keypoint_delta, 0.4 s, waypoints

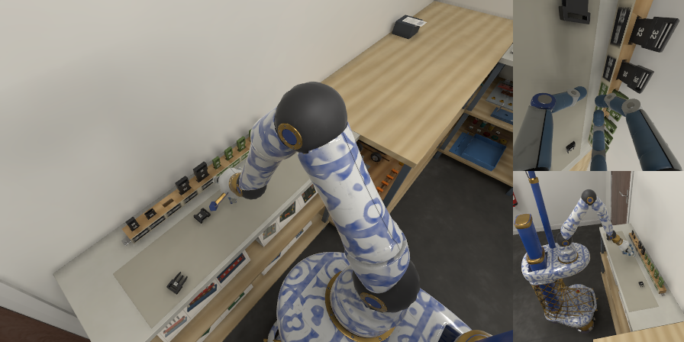R -119 727 554, -38 72 57, -23 -68 70, 24, tips 0 -29 146, 2 1 143, -24 14 147. Base. Camera 793, -2 77 64, 100 2 0

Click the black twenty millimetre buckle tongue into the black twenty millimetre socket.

R564487605582533457536556456i500499500m500500500
